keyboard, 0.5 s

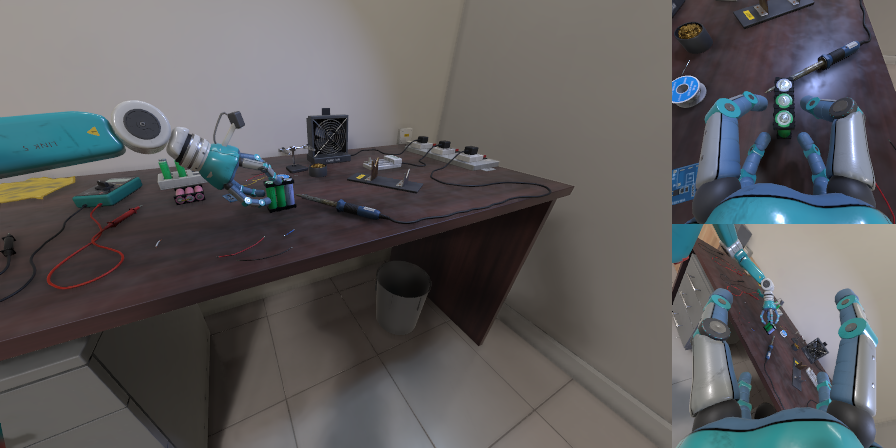R 278 -77 153, -89 7 44, 44 1 90, 126, tips 0 -73 123, 72 0 123, 0 72 123, -72 0 123. L -145 173 464, 71 58 39, 70 -57 -42, 51, tips 0 32 123, 32 0 123, 0 -32 123, -32 0 123. Camera 990, 0 49 87, 100 0 0

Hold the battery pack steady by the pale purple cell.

L> d7 f15 w4 x8 thumb 0 -4 0 index -5 0 0 middle 0 5 0 ring 5 0 0
